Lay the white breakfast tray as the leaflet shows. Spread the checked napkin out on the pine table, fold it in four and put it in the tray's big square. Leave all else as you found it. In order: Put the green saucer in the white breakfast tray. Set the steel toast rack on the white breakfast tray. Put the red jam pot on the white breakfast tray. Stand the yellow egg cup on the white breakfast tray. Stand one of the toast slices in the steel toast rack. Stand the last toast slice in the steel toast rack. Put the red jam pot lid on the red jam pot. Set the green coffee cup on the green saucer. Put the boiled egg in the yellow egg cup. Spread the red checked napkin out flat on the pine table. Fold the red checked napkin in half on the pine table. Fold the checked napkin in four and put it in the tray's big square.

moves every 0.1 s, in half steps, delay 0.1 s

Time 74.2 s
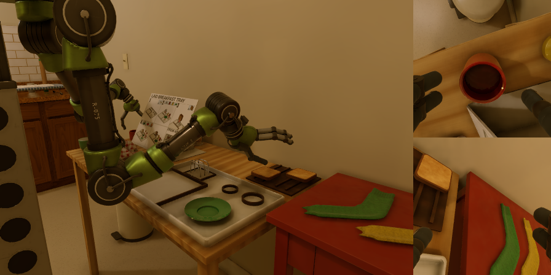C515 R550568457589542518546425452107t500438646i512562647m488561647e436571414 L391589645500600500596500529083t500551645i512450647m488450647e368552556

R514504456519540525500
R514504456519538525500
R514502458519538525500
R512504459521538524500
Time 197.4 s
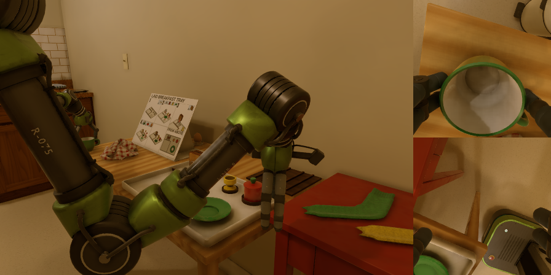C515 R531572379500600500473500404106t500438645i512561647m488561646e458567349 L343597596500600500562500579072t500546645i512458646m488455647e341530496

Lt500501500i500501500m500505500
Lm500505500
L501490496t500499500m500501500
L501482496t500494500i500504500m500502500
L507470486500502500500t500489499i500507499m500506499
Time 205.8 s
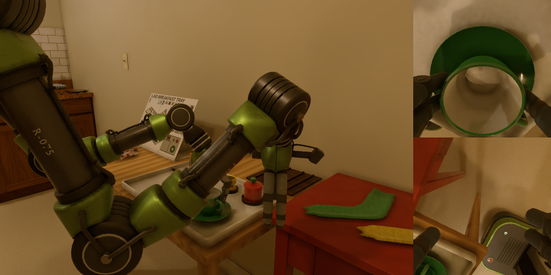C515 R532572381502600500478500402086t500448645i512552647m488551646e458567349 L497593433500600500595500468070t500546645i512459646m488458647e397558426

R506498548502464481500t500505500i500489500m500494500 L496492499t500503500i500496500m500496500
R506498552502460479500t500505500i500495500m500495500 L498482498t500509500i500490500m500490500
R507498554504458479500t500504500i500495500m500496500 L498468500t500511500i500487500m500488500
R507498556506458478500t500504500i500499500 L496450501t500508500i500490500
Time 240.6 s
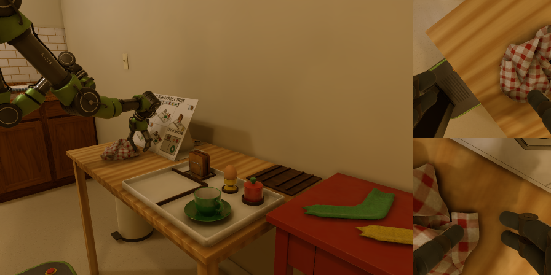C515 R417599572500600500595500468037t500472646i512527647m488527647e388532494 L355554586500600499600501504095t500557645i512444647m488444647e290550535

R484492501500546500500
R484496499500546500500
R485496499500540500500
R487498498502530500500
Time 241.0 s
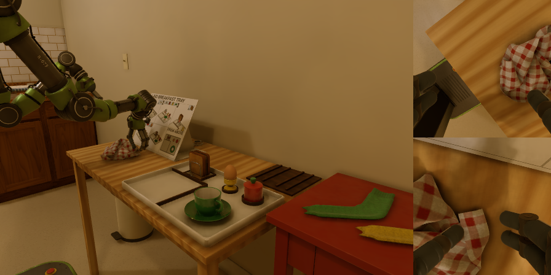C515 R414598572500600499584499446038t500472646i512527647m488527647e385536490 L355554586500600499600501504095t500557645i512444647m488444647e290550535

R492498500502520500500
hold
hold
hold
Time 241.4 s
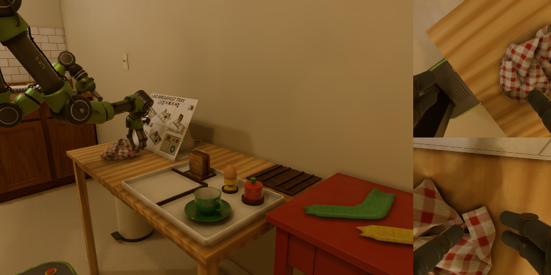C515 R413598572500600500578500437038t500472646i512527647m488527647e382538487 L355554586500600499600500504095t500557645i512444647m488444647e290550535

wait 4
R502498498
hold
hold
R497500496500492500500
R494500493500486500500
R490502490500476502500
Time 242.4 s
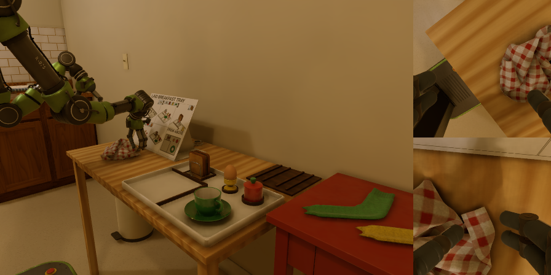C515 R413598572500600500578500438038t500472646i512527647m488527647e382538487 L355554586500600499600500504095t500557645i512444647m488444647e290550535

R490506490500470502500
R490516490500472502500
R494526493500480500500
R497534495
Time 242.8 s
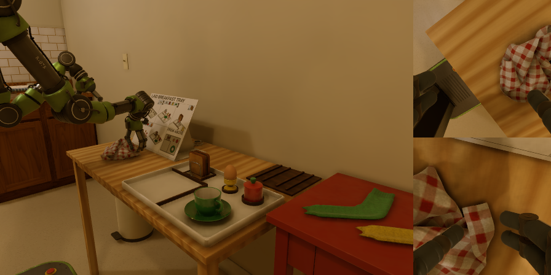C515 R412599571500600500586500449038t500472646i512527647m488527647e383537488 L355554586500600499600500504095t500557645i512444647m488444647e290550535

R497534496
R497528496500498500500
R500520498
hold
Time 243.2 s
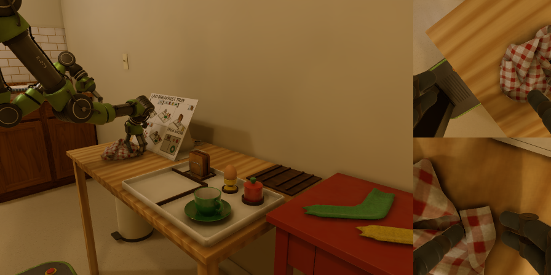C515 R412604570500600500588500453038t500472646i512527647m488527647e383537489 L355554586500600499600500504095t500557645i512444647m488444647e290550535

hold
hold
hold
Rt500503500i500496500m500496500
Rt500504500i500495500m500495500
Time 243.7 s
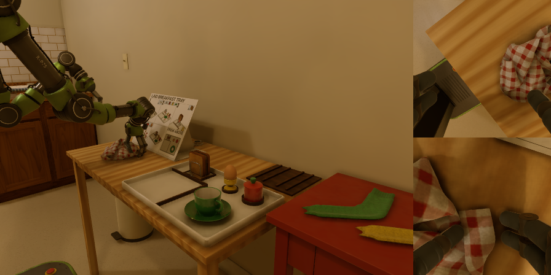C515 R412605571499600500589501454037t500472645i512527647m488527647e384536489 L355554586500600499600500504095t500557645i512444647m488444647e290550535

Ri500495500m500495500
R499504496t500504500i500495500m500495500
Rt500504501i500495500m500495500
Ri500495500m500495500
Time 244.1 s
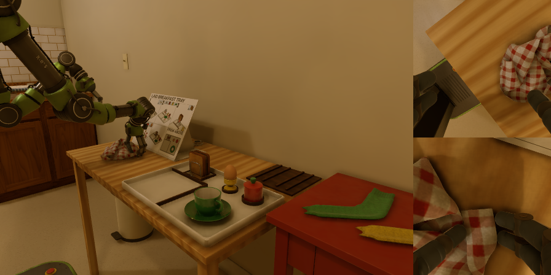C515 R412605571499600500589501454029t500475645i512521647m488522647e384536489 L355554586500600499600500504095t500557645i512444647m488444647e290550535

Rt500504500i500495500m500495500
R499506496t500505500i500495500m500495500
Rt500505500i500495500m500495500
Rt500505500i500495500m500495500
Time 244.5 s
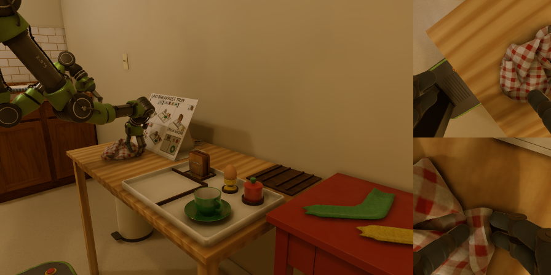C515 R412605571499600500589501454020t500479645i512516647m488516647e384536489 L355554586500600499600500504095t500557645i512444647m488444647e290550535

Rt500505500i500495500m500495500
Rt500505500i500494500m500494500
Ri500494500m500494500
Rt500504500i500494499m500494499
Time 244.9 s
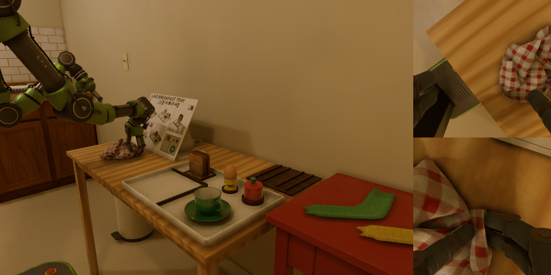C515 R411605571499600500589501454009t500484645i512510647m488511647e384536489 L355554586500600499600500504095t500557645i512444647m488444647e290550535

Rt500499500i500494499m500494499
Ri500494499m500494499
Ri500495500m500494500
Ri500499500m500499500
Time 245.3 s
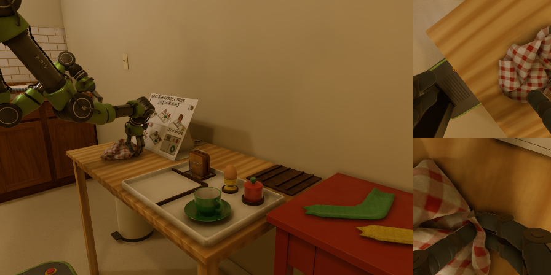C515 R412605571499600500589501454002t500486645i512504647m488505647e384536489 L355554586500600499600500504095t500557645i512444647m488444647e290550535

Rt500506498i500496498m500495497
Rt500513496i500492496m500491495
R499506496t500516494i500489494m500488494
hold
Rt500513494
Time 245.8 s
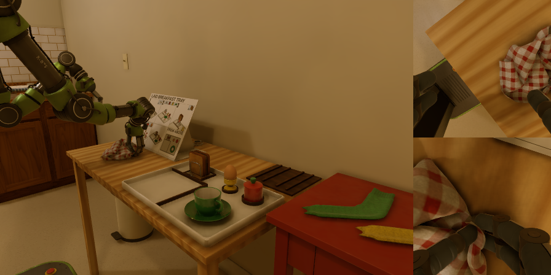C515 R412606571499600500589500454000t500489644i512501646m488502646e384536489 L355554586500600499600500504095t500557645i512444647m488444647e290550535

hold
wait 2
R497494496 L494502501t500491500i500509500m500508500
R497480496 L489504506502502500500t500487500i500512500m500512500
R496458499 L476510513502502498500t500488500i500512500m500512500
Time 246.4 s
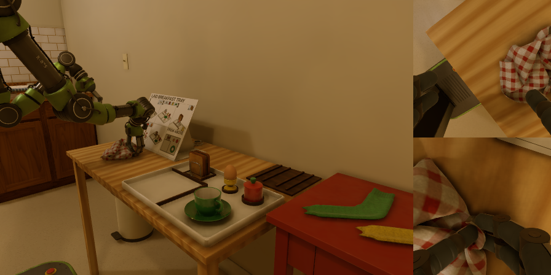C515 R412605571500600500589500454000t500489644i512501646m488501646e384536489 L355554586500600499600500504087t500553645i512448647m488448647e290550535

R494432499 L463514520504504497500t500488500i500512500m500512500
R492410502 L450520526505506495500t500488500i500512500m500512500
R490392502500502500500 L443524530505506495500t500488500i500512500m500512500
R489380504502506500500 L437526533505506495500t500488500i500512500m500512500
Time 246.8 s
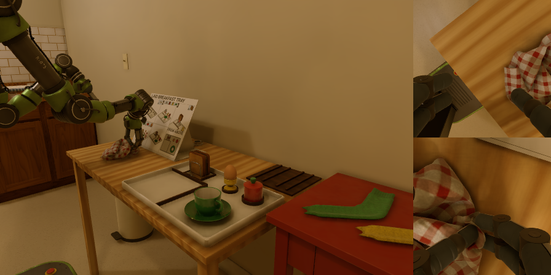C515 R411597571500600500588500453000t500489644i512501646m488501645e383537488 L350556589501600500600499502061t500539645i512461647m488461647e288550533

R485372505504510501500 L436528536505506495500t500489500i500512500m500512500
R481364506507514503500 L436528536507508494500t500497500i500502500m500503500
R477358507509518504500 L436528536507508494500t500498500i500502500m500503500
R473352508511520504500 L437526533505508497500t500498500i500502500m500502500
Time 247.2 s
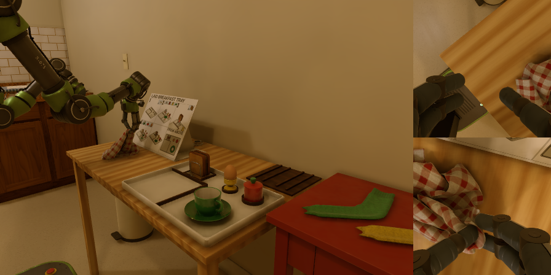C515 R409575572499600503586502448000t500489644i512501646m488501645e382537488 L339561596505600503600495498037t500527645i512473647m488473647e284550529

R471350508513522503500 L441524532505506497500t500493499i500506499m500506499
R471350510513524503500 L450522526505506497500t500499500i500501500m500501500
R471350510515524505500 L460518523t500495499i500504499m500504499
R467352511515524505500 L474512513t500501500i500501500m500501500
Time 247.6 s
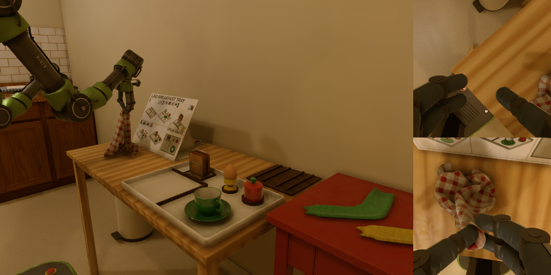C515 R404551574499600510579507439000t500489644i512501646m488501645e382536490 L331565602508600506600493494030t500524645i512476646m488477646e283550527

R464354512515520505500 L483506508
R454358514515518505500 Lt500502501
R448362517515514505500
R438368519515510505500 Lm500499500
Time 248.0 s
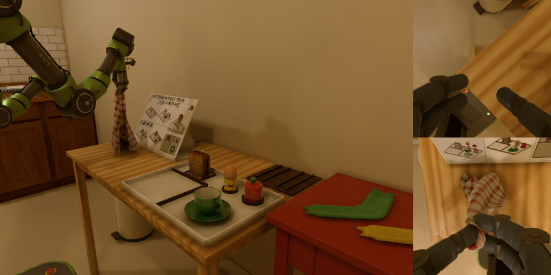C515 R398528577498598519571515431000t500489644i512501646m488501645e383533495 L328567603508599507600493493030t500524645i512477646m488478646e283550526

R431372522515508505500
R427374523517506505500
R423378524517506505500
R426394525515504501500
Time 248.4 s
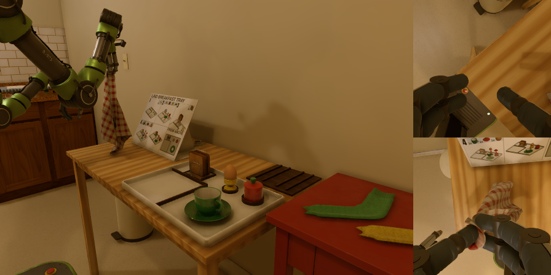C515 R388507581497596527567522429000t500489644i512501646m488501645e382527504 L328567603508599507600493493030t500525646i512477646m488477646e283550526

R429416525
R438454527501504494500
R450494524494504491500
R467538517487504488500
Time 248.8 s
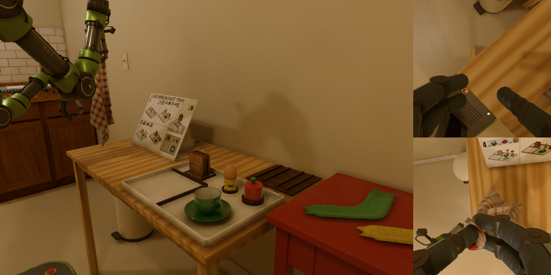C515 R377495586498595531566524429000t500489644i512501646m488501645e378521513 L328567603508599507600493493030t500525646i512477646m488477646e284550526

R487572505483502487500
R507594486482502489500
R525604470482502491500
R536608458483502495500
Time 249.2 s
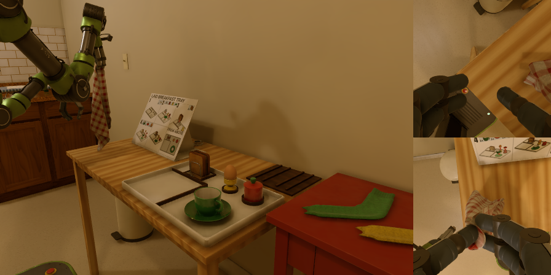C515 R375506587505597522566514426000t500489644i512501646m488501645e373522512 L328567603508599507600493493030t500525646i512477646m488477646e284550526

R541610451483500495500
R545610448485500497500
R545610448485500497500
R546608446485500499500
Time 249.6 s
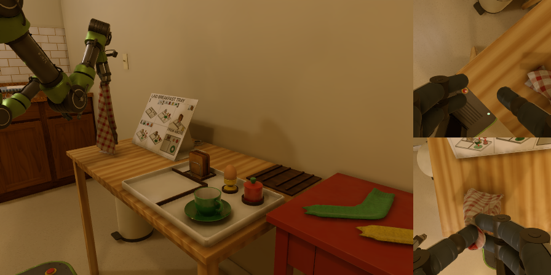C515 R381524580507599513566505425000t500489644i512501646m488501645e373531503 L328567603508599507600493493030t500525646i512477646m488477646e284550526

R550608443488500500500
R553608438490500502500
R556606434493500504500
R559606431493500504500
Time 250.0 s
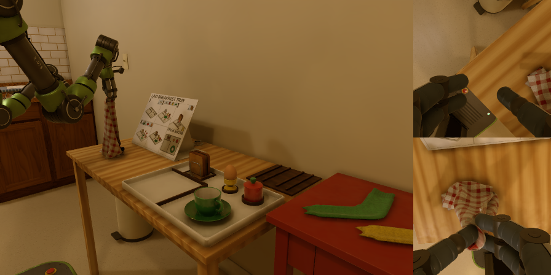C515 R389541571507600507566501425000t500489644i512501646m488501645e374538491 L328567603508599507600493493030t500525646i512477646m488477646e284550526

R561604430493500506500
R563606430493500506500
R563606428495500505500
R563604428495500505500
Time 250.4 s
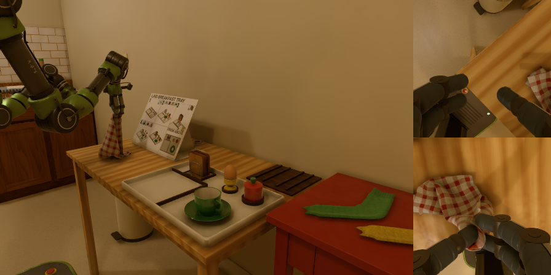C515 R399558560503600503566500425000t500489644i512501646m488501645e374543479 L328567603508599507600493493030t500525646i512477646m488477646e284550526

R563600428495502505500
R563594428 L500498498
R563588428496500503500
R564580426
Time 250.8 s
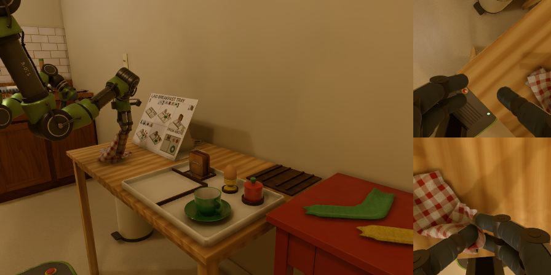C515 R409575548500600500565500424000t500489644i512501646m488501645e373546469 L328567603508599507600493493030t500524646i512477646m488477646e284550526

R564572426
R564566424
R564564426
R561562428
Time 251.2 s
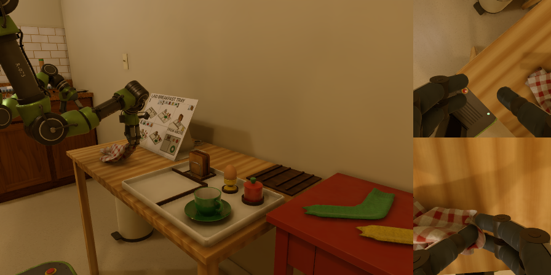C515 R419586537500600500566500425000t500489644i512501646m488501645e373548463 L328567603508599507600493493030t500524646i512477646m488477646e284550526

R556560435
R548560443
R539558453
R529552463
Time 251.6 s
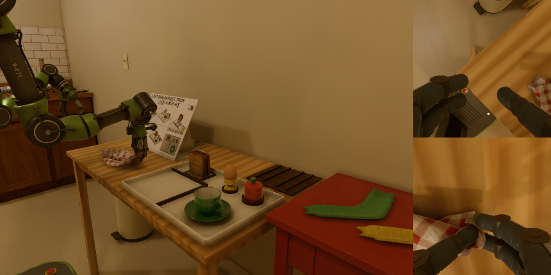C515 R428596526500600500566500425000t500489644i512501646m488501645e373548459 L328567603508599507600493493030t500525646i512477646m488477646e284550526

R523546473
R514534481
R510524488
R505512493
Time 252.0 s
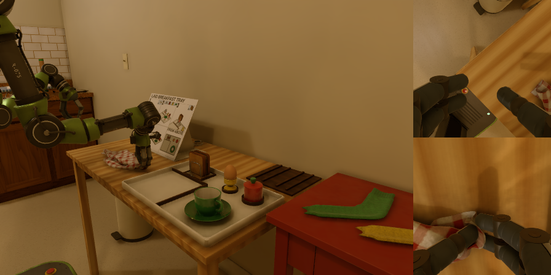C515 R432604522500600500566500425000t500489644i512501646m488501645e373548458 L328567603508599507600493493030t500525646i512477646m488477646e284550526

R501506496
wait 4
L500500498
L501500496
hold
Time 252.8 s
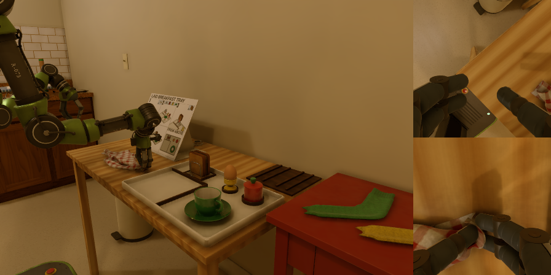C515 R432605522500600500566500425000t500489644i512501646m488501645e374548458 L328567603508599507600493493030t500525646i512477646m488477646e284550526

hold
hold
hold
L508502490t500502499i500498500m500498500
L519508482500498500500
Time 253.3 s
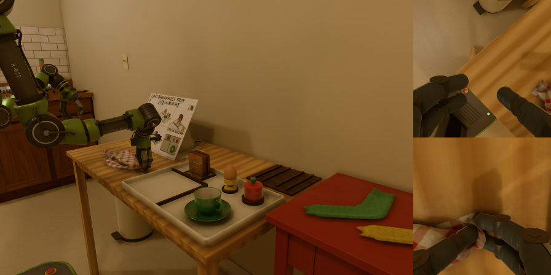C515 R432605522500600500566500425000t500489644i512501646m488501645e374548458 L328567603508599507600493493030t500525646i512477646m488477646e283550526

L539516463498496500500t500501500
L557526448498494502500
L577534427496490503500
L591540416496488503500
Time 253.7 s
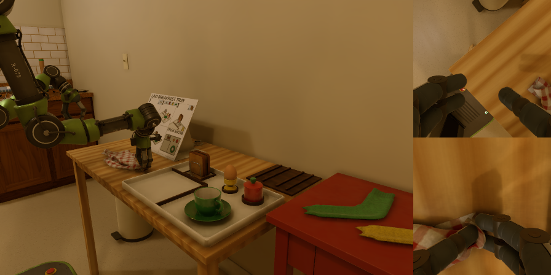C515 R432605522500600499566500425000t500489644i512501646m488501645e374548458 L333569598507600506600493495034t500526645i512475646m488475646e282550523

L602544408496488503500
L603546405496488503500
L605546403496488503500
L605546403496488503500
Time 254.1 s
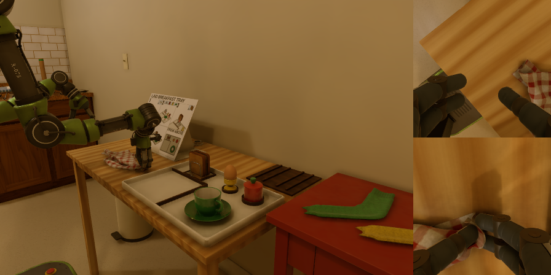C515 R432605521500600500566500425000t500489644i512501646m488501645e374548458 L346575587504600505600496501034t500526646i512475646m488475646e276549519

L605546403494488501500
L605546405494488501500
L597542413494488501500
L586538423496490501500
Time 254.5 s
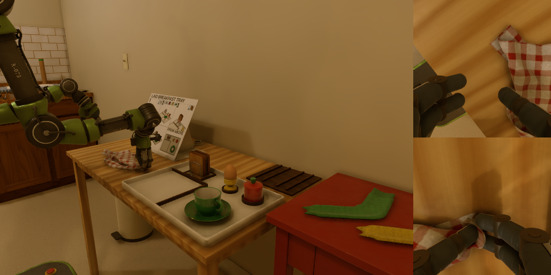C515 R432605522500600499566500425000t500489644i512501646m488501645e374548458 L365583569501600502600499508034t500526646i512475646m488475646e275549523

L565528440
L546520456498494500500
L525510474
L512504487
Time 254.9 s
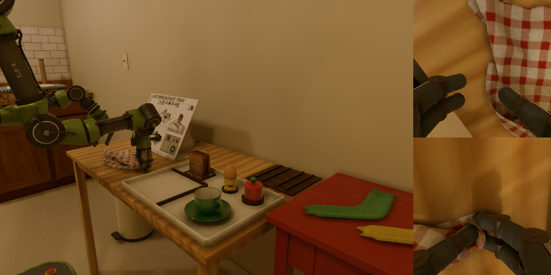C515 R432605522500600500566500425000t500489644i512501646m488501645e374548458 L377589558500600501599500513034t500526646i512475646m488475646e279550527

hold
hold
hold
L494506501500506498500
L489514504500512498500
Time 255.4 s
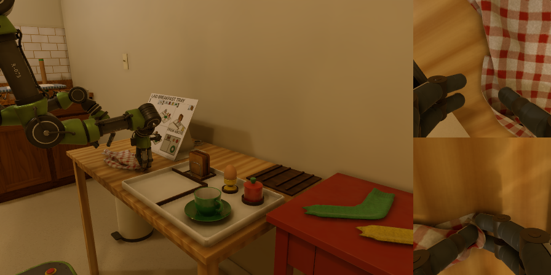C515 R432605521500600500566500425000t500489644i512501646m488501645e374548458 L378589557500600500599500514034t500526646i512475646m488475646e280550528

L481528508500522498500
L476540511500530500500
L476548511500530500500
L480552510500524500500
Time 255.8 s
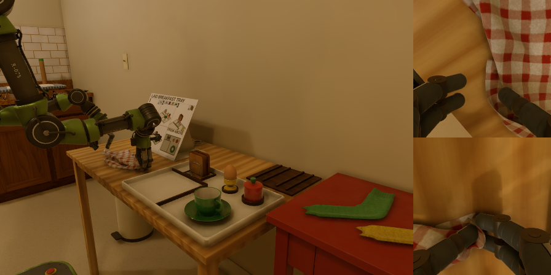C515 R432605521500600500566500425000t500489644i512501646m488501645e374548458 L376593558500600500600499505034t500526646i512475646m488475646e278550527

L487552507500516500500
L493550504
L496540501
L496528501
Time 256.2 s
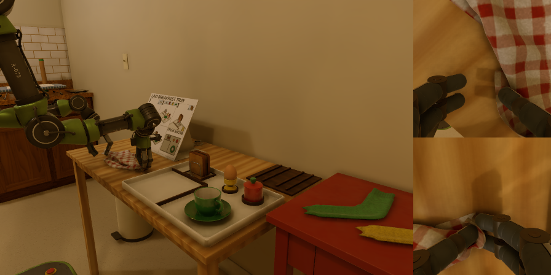C515 R432605521500600500566500425000t500489644i512501646m488501645e374548458 L374600559500600500600500494034t500526646i512475646m488475646e277550526

L498516498
hold
hold
hold
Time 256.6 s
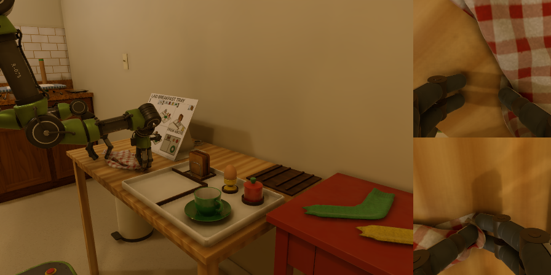C515 R432605522500600500566500425000t500489644i512501646m488501645e374548458 L374605560500600500600500493034t500526646i512475646m488475646e277550526

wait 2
L498500500
L495502497
L486502493
L474502485
L460502475
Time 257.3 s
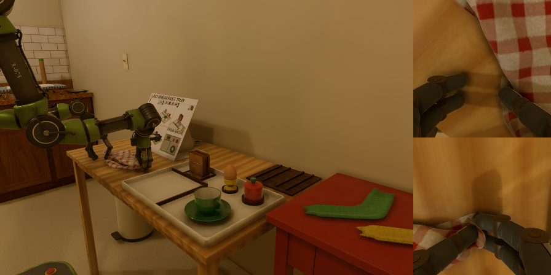C515 R432605522500600500566500425000t500489644i512501646m488501645e374548458 L373605559500600500600500493034t500526646i512475646m488475646e276549526

L456502472
L458502474
L467502480
L481502488498500500500
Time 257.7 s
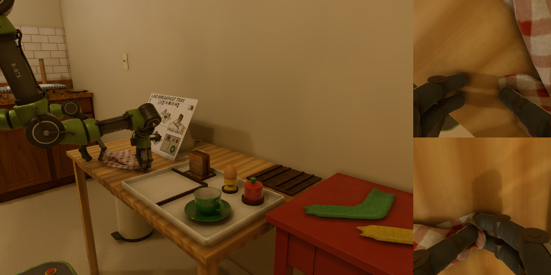C515 R432605521500600500566500425000t500489644i512501646m488501645e374548458 L367605555501600500600499493034t500526646i512475646m488475646e270549523

Lm500500501
hold
hold
L500498498500504500500
L502494498500510500500t500495499i500502500m500503500
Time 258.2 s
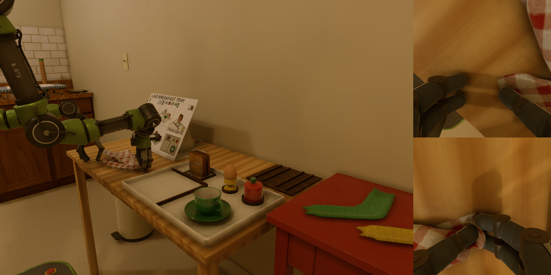C515 R432605522500600500566500425000t500489644i512501646m488501645e374548458 L365605555501600499600499493033t500526646i512475646m488476647e268548522

L504488497500520500500t500491498i500506499m500506499
L505480497502528500500t500489497i500508499m500508498
L508474498502536500500t500503501i500499501m500498500
L508476498500536502500m500496501
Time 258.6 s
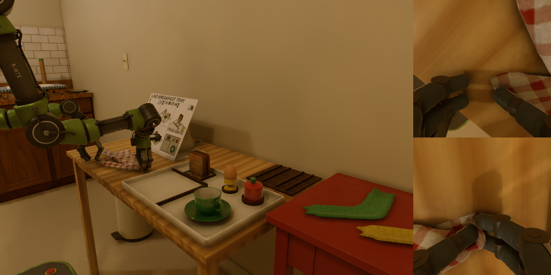C515 R432605522500600500566500425000t500489644i512501646m488501645e374548458 L366604554500600500599499485021t500519644i512480646m488481646e269548522

L506484499t500507502
L504492497500514500500i500498500
hold
L498498498
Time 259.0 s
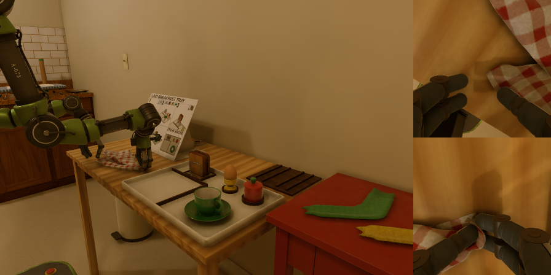C515 R432605522500600500566500425000t500489644i512501646m488501645e374548458 L367601554500600500595500470030t500524646i512477647m488477647e272549523

L498498498500500500500
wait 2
L500498500500504500500
L502498500500510500500
L504496499500520500500
